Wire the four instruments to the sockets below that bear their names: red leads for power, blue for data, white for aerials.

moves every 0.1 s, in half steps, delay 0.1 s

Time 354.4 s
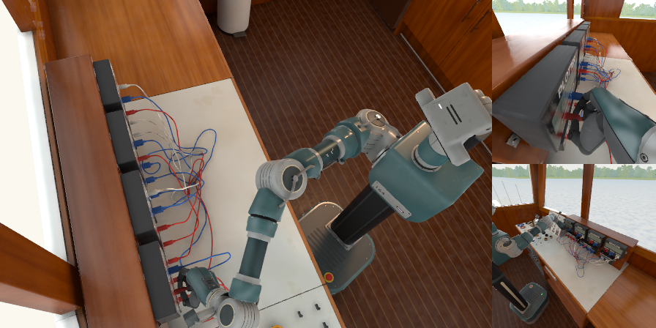C562 R475744281445582485476502597001t514536605i518560608m507545563r490543556l478542551e537690338

R524476510t500498500i499503500
R549456518t500493500i499505500m500499503r500499502l500499501
R572444524t502493501i500503500m500499506r500496504l501497503
R593440531t502495501r500499505l500499504e501438537
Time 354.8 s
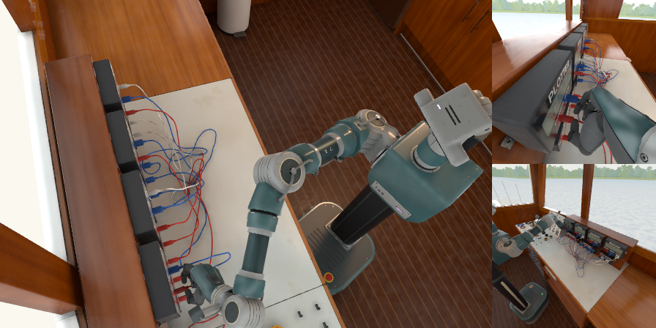C562 R480740284446583485476502597006t514534605i518564608m507544563r490543556l478542551e536685342

R604446536502500500500t502498501m500500506r500499503l500499503e507436537
R610452540m499500506r499501505l500499506e517430531
R612460540e527426525
R608470539e532430520
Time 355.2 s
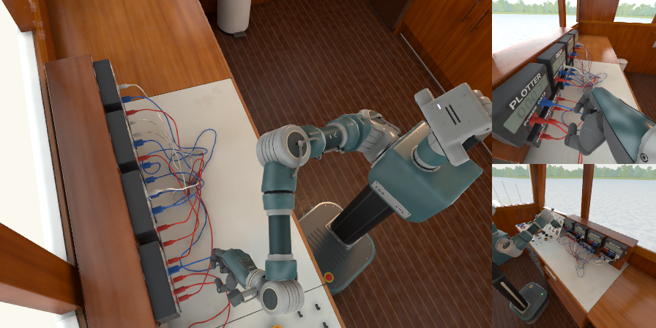C562 R500729291445582485476501597011t517528606i518566608m507543571r490541561l478540555e537671350

R598478537t501500500m500500501r500500502e525450516
R568486525
R538494514
R516500504r500499501
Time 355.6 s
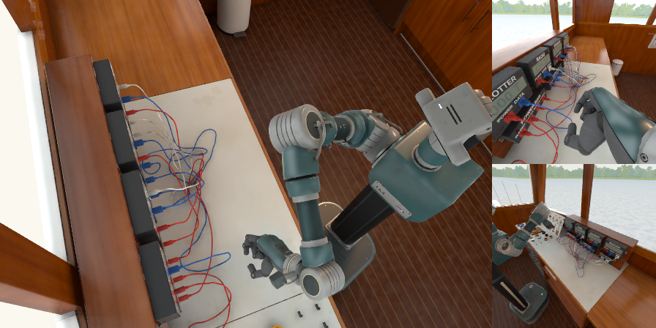C562 R519724298445582485476501597011t517528606i518566608m506543574r490541565l478539559e542660354

hold
hold
hold
R498486510509500506500
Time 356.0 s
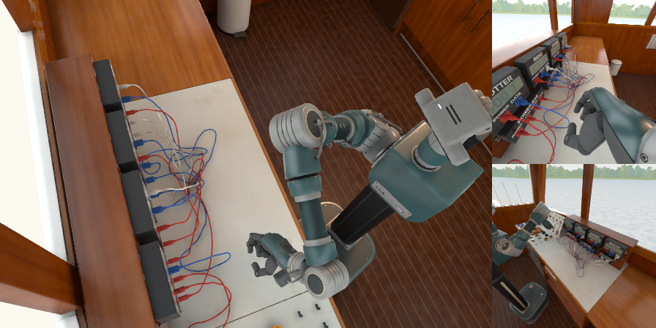C562 R520724298446583486476501597011t518528606i518566608m506543574r490540566l478539559e542659354

R491474518518498511500
R485462525525498515500
R485460527527500517500
R488464522523500516500e520480493
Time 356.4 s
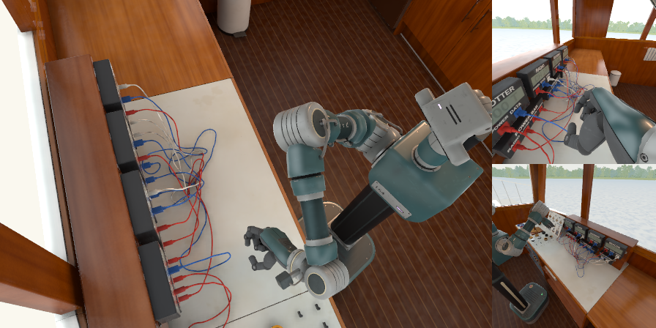C562 R517718303440580496476487596011t518528606i518566608m506543574r490540566l478539559e544657354

R494474515516500510500e522480493
R498484508509500506500
R501494502
hold
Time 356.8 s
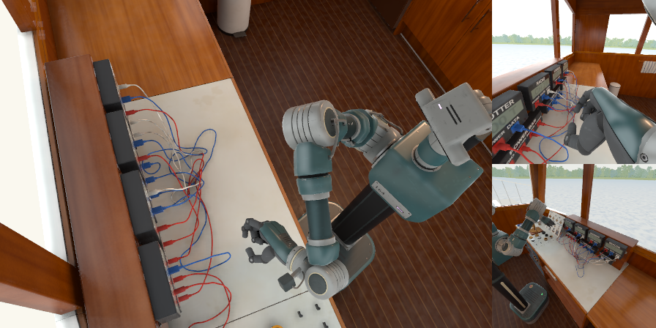C562 R515713306435576504477476594011t518528606i518566608m506543574r490540566l478539559e548653353

hold
hold
hold
hold
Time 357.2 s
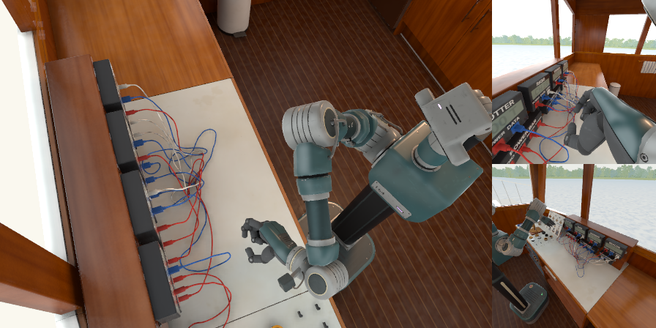C562 R515714306434575504477476594011t518528606i518566608m506543574r490540566l478539559e548653353

hold
hold
hold
hold
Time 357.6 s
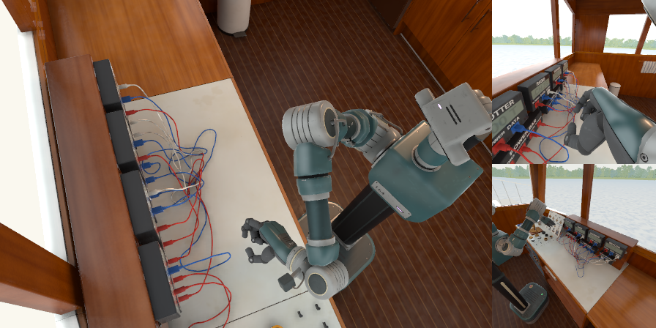C562 R515714306435575504477476594011t518528606i518566608m506543574r490540566l478539559e548653353

done
